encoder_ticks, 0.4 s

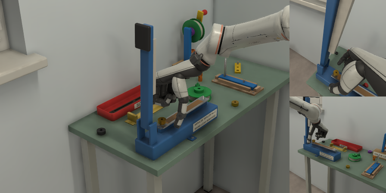R joints 33 -5 120 32 52 -60, 540 -132 98, 5 33 -94, 99 -14 0, 56, tips 21 13 177, 22 119 178, 9 62 106, -14 57 94, -31 56 84. Torso joints 271. Camera 23 1018 831, 40 -79 -46, -90 -43 -4
2426,1994,3414,2407,2639,1366,56,21,13,177,22,119,178,9,62,106,-14,57,94,-31,56,84,271

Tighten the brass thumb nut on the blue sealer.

2437,1984,3426,2408,2657,1345,57,21,13,177,22,120,178,9,62,105,-14,57,93,-30,56,84,271
